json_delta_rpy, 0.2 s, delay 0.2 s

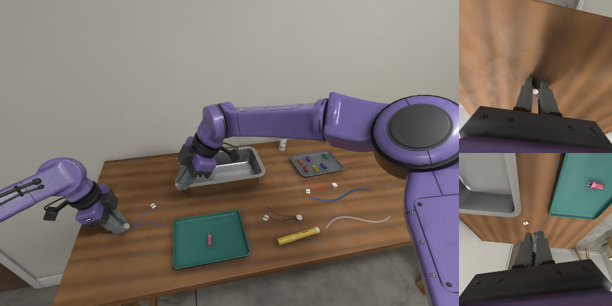R 567 25 122, 3 51 -86, -96 -22 -16, 11. L 542 212 16, 0 -26 -97, 100 -1 1, 16. Base. Head -11 39. Camera 134 -17 557, 76 -15 -63, -20 -98 0

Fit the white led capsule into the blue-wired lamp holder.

{"right": {"position": {"x": -7.8, "y": 38.5, "z": -9.3}, "rotation": {"roll": 4.3, "pitch": 3.8, "yaw": -3.7}, "grip": 0.06}, "left": {"grip": 0.12}}
